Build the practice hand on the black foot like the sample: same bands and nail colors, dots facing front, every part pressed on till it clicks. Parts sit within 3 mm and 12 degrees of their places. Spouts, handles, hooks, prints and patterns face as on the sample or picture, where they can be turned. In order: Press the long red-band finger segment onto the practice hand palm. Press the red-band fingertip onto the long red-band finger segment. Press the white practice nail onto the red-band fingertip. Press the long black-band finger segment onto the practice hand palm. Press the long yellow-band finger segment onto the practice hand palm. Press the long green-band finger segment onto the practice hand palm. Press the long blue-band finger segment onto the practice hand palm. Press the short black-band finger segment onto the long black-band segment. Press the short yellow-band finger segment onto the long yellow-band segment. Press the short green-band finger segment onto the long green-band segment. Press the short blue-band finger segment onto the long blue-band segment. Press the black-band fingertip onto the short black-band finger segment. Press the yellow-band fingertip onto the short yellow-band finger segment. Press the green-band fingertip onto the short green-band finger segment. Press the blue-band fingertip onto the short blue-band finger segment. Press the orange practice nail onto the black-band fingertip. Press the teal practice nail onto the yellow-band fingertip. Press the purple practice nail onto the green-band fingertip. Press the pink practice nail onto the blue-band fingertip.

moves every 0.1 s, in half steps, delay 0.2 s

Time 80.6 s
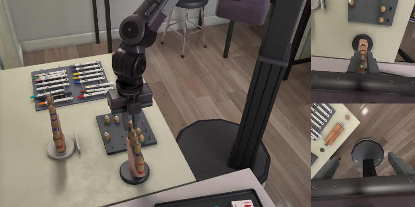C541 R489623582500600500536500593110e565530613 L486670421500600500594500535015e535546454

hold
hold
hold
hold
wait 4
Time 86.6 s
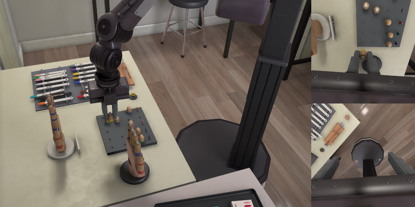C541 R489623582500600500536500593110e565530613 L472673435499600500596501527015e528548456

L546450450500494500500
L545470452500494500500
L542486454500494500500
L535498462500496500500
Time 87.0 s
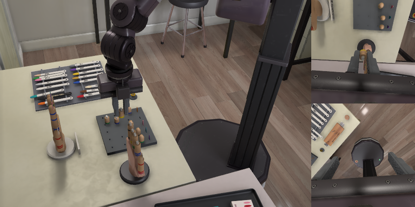C541 R489623582500600500536500593110e564530613 L482660423499600500595501531015e537542458

L525506474
L516506487499498498500
hold
hold
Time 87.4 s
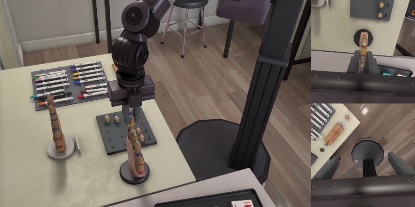C541 R489623582500600500536500593110e564530613 L488661416500600500594500534015e538542456

hold
hold
L503508501
L501518502501498502500
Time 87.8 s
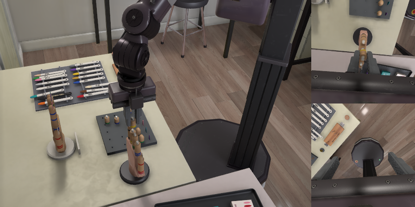C541 R489623582500600500536500593110e564530613 L488661416500600500594500534015e538542456

L501520502
L502516499
L503516501
L502518504
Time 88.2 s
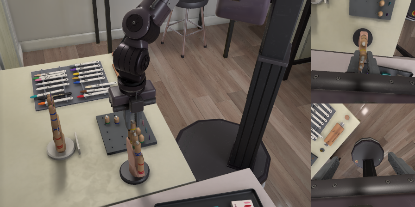C541 R489623582500600500536500593110e564530613 L488664416500600500594500535015e537544455

L503520501
L502524504
L502526504
hold
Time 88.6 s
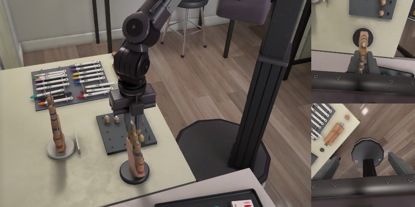C541 R490623583500600500536500593110e564530613 L488666415499600500594501535015e536546453

hold
hold
L502510504
L502498504
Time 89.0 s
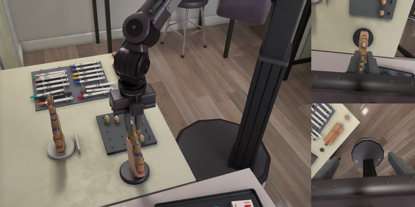C541 R490623583500600500536500593110e564530612 L488666415500600500594501535015e536546453

L502494504
hold
hold
hold
